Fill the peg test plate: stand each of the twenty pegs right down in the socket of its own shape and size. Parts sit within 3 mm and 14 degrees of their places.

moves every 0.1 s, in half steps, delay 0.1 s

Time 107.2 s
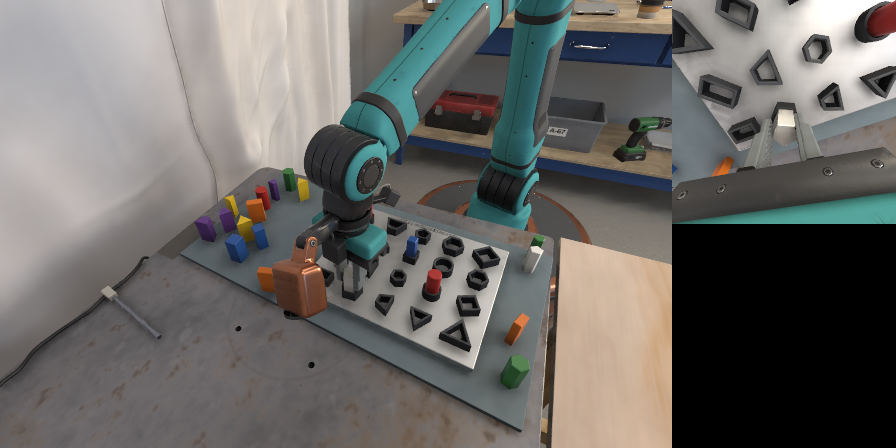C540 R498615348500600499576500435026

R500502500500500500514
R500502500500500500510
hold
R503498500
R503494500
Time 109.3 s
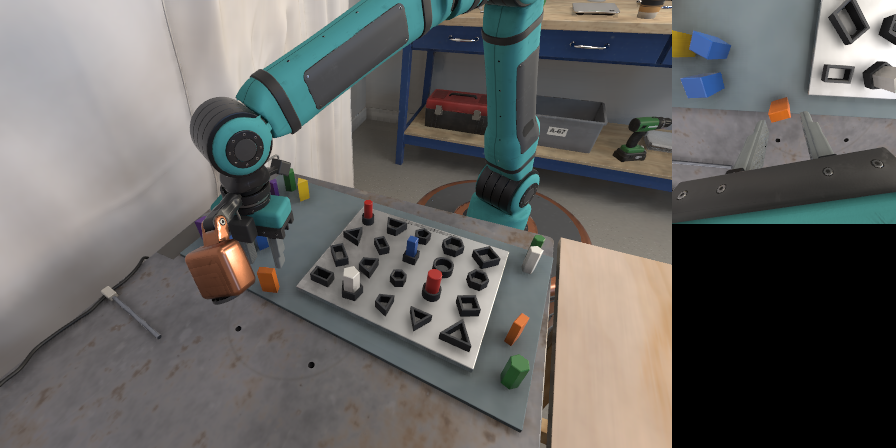C540 R461607353500600500598500478041

hold
hold
hold
hold
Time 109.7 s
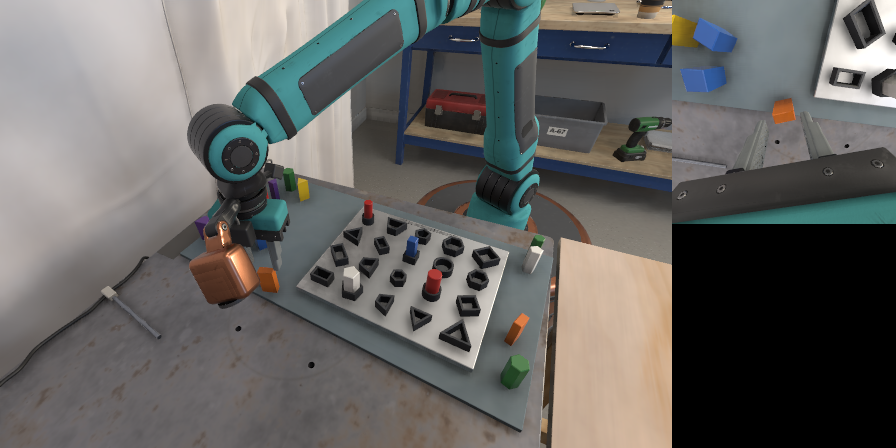C540 R460608353500600500598500482041

hold
hold
R504496499
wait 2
R504508501
R504522501500500502500
R504538501
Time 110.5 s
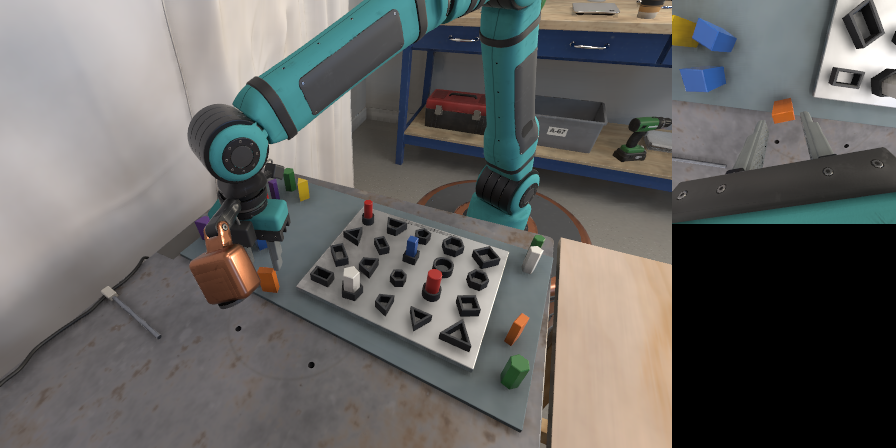C540 R460609353500600500598500482041

R504548501
R502546500
R502538502
R502522500
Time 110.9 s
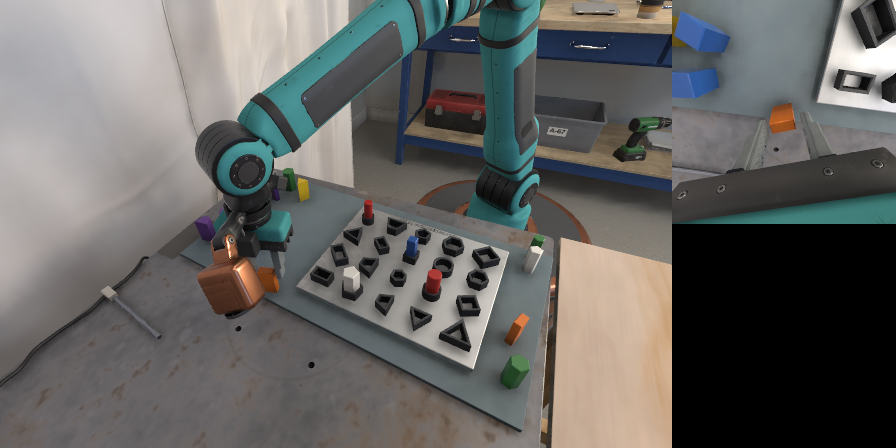C540 R460616353500600500598500482041

hold
hold
R502500500500500500460
hold
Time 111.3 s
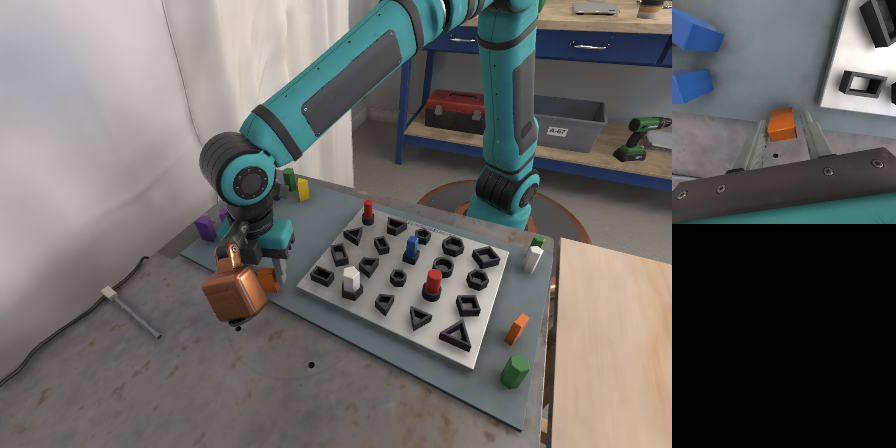C540 R460618353499600500598501482041

hold
R502498502
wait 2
R502484502
R502468500
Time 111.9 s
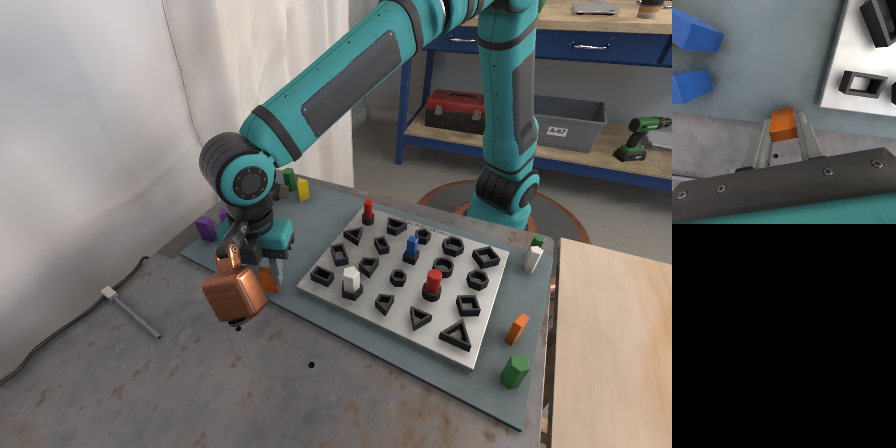C540 R460618353500600500598500482028

R502442500
R506420499
R516400501
R535390502500502500500
